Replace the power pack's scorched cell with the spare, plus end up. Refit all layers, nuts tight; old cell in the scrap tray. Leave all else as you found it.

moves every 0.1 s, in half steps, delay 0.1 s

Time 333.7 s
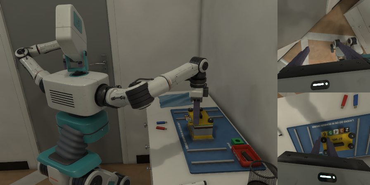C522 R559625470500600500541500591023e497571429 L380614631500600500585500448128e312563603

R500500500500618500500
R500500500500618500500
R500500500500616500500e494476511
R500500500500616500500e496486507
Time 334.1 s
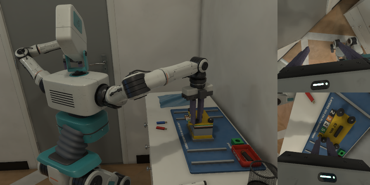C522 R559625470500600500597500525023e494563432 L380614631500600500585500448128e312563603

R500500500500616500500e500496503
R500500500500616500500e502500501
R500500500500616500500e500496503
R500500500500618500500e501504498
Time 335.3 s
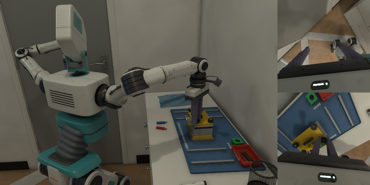C522 R559625470500600500424500435023e493561433 L380614631500600500585500448128e312563603

R500500500500616500500e502500501
R500500500500618500500e502500501
R500500500500614500511
R500500500500592500500e494476513
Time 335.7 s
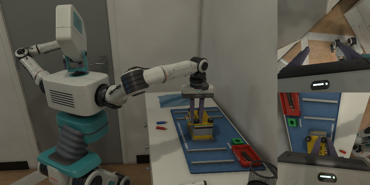C522 R559625470500600500402500520023e493561433 L380615631500600500585500448128e312563603

R500500500500566500500
R500500500500536500500
R500500500500512500500
hold
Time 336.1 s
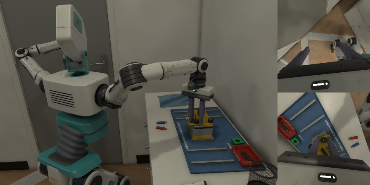C522 R559625470500600500425500566034e492556436 L380614631500600500585500448128e312563603

hold
hold
hold
R500500500500450500500
R500500500500400500500
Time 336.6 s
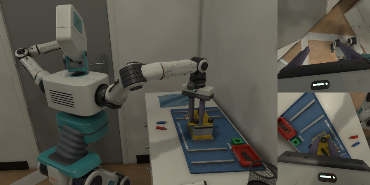C522 R559625470500600500422500562034e492556436 L380614631500600500585500448128e312563603

R500500500500384500500e515544479
R500500500500384500500
R502500501500384500500
R500500500498384499500
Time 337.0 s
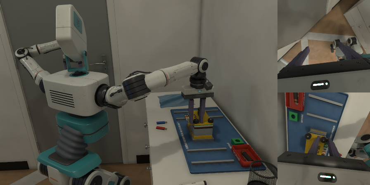C522 R559625470500600500402500480034e494565431 L380614631500600500585500448128e312563603

R500500500498384499500e515538489
R500500500500382500500
R501500498500382500500
R500500500500384500500e504508498
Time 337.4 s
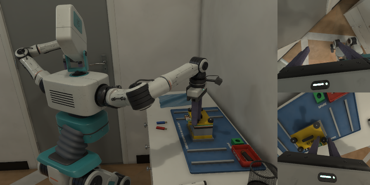C522 R559625470500600500456500410034e497572429 L380614631500600500585500448128e312563603

R499500502500384500500
R500500500500384500500e499494502
R500502500500384500500
R500500500500384500500e502500501
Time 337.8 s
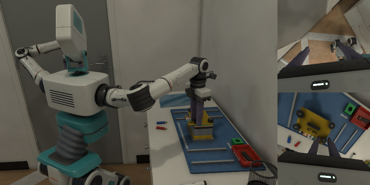C522 R559625470500600500542500409034e498574429 L380614631500600500585500448128e312563603

R500500500500384500500e502500501
R500500500500384500500e499494502
R500500500500382500500e499496502
R500500500500382500500e501504498
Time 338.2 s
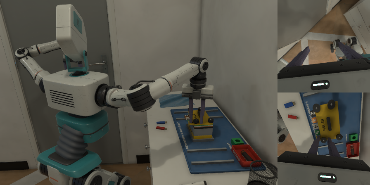C522 R559626470500600500597500476034e498574429 L380614631500600500585500448128e312563603

R500500500500384500500e500500500
R500500500500384500500
R500500500500384500500e502500501
R500500500500384500500
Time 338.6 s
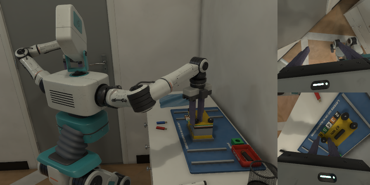C522 R559625470500600500579500561034e498575429 L380615631500600500585500448128e312563603

R500500500500382500500e499494502
R500500500500386500500
R500498500500406500500
R500500500500428500484
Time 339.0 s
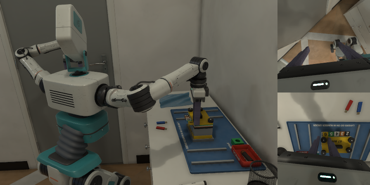C522 R559625470500600500505500600034e498574429 L380614631500600500585500448128e312563603

R501502498500460500500
R500500500
hold
R500500500498500499500
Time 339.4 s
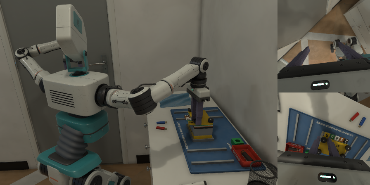C522 R559625470500600500480500598024e499577428 L380614631500600500585500448128e312563603

hold
R500500500500508500500
R500500500500550500494
R500500500500594500500
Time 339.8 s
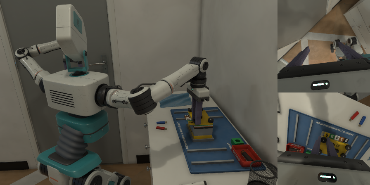C522 R559625470500600500487500599023e499577428 L380614631500600500585500448128e312563603

R500500500500612500500
R500500500500616500500
R500500500500618500500
R500500500500616500500
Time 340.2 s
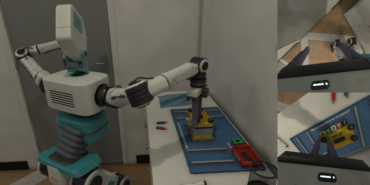C522 R559625470500600500567500575023e497570430 L380614631500600500585500448128e312563603

R500500500500616500500
R500500500500618500500
R500500500500618500500e492478509
R500500500500616500500e496486507
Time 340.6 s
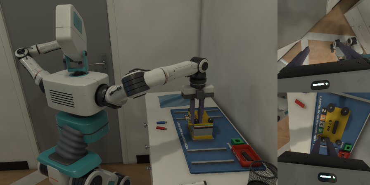C522 R559625470500600500600500494023e494562432 L380614631500600500585500448128e312563603

R502500501500616500500e499496502
R502500501500616500500e503506497
R502500501500616500500e500500500
R502500501500616500500e500500500
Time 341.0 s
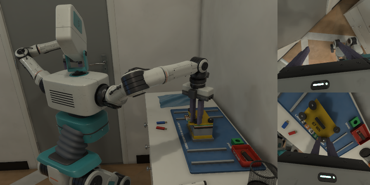C522 R559626470500600500558500418023e494561433 L380614631500600500585500448128e312563603

R502500501500618500500e499496502
R500500500500618500500e500500500
R500500500500616500500e503506497
R500500500500616500500e499498502
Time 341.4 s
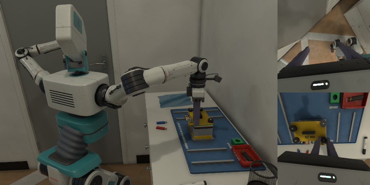C522 R559626470500600500472500404023e493561433 L380614631500600500585500448128e312563603

R500500500500618500500e499498502
R500500500500618500500e499498502
R501500498500618500500e499496502
R501500498500620500500e503504497
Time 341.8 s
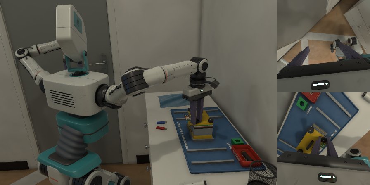C522 R559626470500600500408500461023e493561433 L380614631500600500585500448128e312563603

R500500500500620500500e500494503
R500500500500616500500
R500500500500596500500
R500500500500572500500
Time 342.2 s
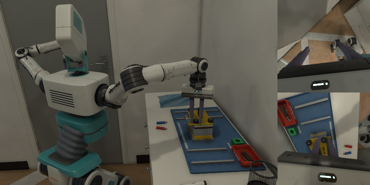C522 R559626470500600500410500544025e493558434 L380614631500600500585500448128e312563603

R500502500500540500500
R500500500500514500491
hold
hold
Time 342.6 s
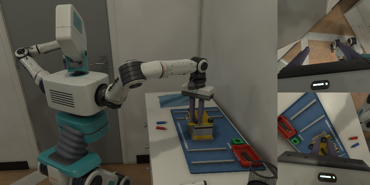C522 R559626470500600500423500564025e491554437 L380614631500600500585500448128e312563603

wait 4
R500500500500522500500e502500501
R500500500500540500500
R500500500500528500500
R500500500500510500500
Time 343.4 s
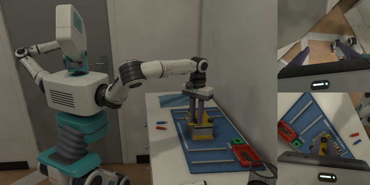C522 R559626470500600500434500575024e491554437 L380614631500600500585500448128e312563603

R500500500500502500504
hold
hold
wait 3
R500500500500500500510
